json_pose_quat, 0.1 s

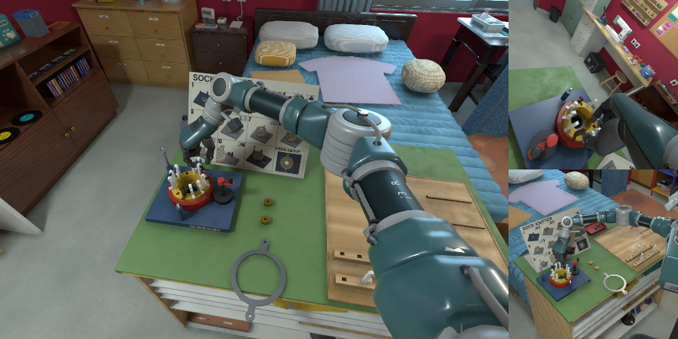R 648 -56 144, 1 0 -100, -1 100 0, 12, tips 15 28 124, 15 66 125, 7 44 74, -10 40 66, -21 39 59. Base. Head -20 47. Camera 130 -30 651, 64 -23 -73, -34 -94 0
{"arm": {"position": [0.648, -0.056, 0.144], "rotation": [0.004, -0.007, 1.000, 0.002], "gripper": 0.012, "thumb": [0.015, 0.028, 0.124], "index": [0.015, 0.066, 0.125], "middle": [0.007, 0.044, 0.074], "ring": [-0.010, 0.040, 0.066], "little": [-0.021, 0.039, 0.059]}, "base": [0.000, 0.000, 0.000], "head": [-0.349, 0.821]}

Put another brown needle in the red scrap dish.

{"arm": {"position": [0.647, -0.056, 0.136], "rotation": [0.003, -0.011, 1.000, 0.002], "ring": [-0.010, 0.041, 0.065]}}
